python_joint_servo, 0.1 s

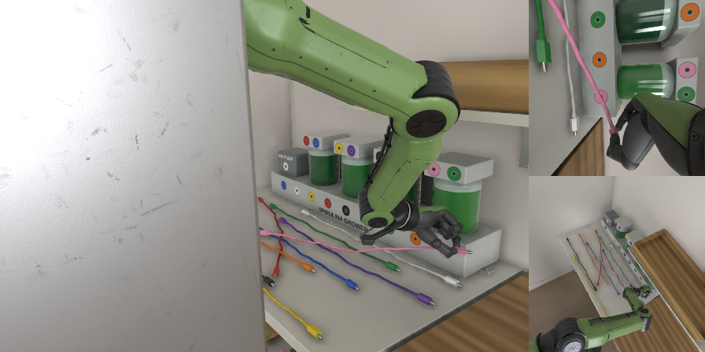R joints -46 60 77 -72 80, 34 -712 93, -68 -40 -61, 41 -90 13, 3, tips 19 33 108, 18 56 110, 6 45 63, -10 43 56. Torso joints 893. Base. Camera -415 31 508, 83 -49 -28, -53 -85 -6
arm.servo_j([-0.809, 1.043, 1.348, -1.262, 1.402])
arm.gripper.move(0.003)
arm.move_thumb(0.019, 0.033, 0.108)
arm.move_index(0.018, 0.056, 0.110)
arm.move_middle(0.006, 0.045, 0.063)
arm.move_ring(-0.010, 0.043, 0.056)
torso.move(0.893)
base.move(0.000, 0.000, 0.000)

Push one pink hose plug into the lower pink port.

arm.servo_j([-0.804, 1.043, 1.346, -1.263, 1.395])
arm.gripper.move(0.000)
arm.move_thumb(0.021, 0.059, 0.089)
arm.move_index(0.025, 0.029, 0.087)
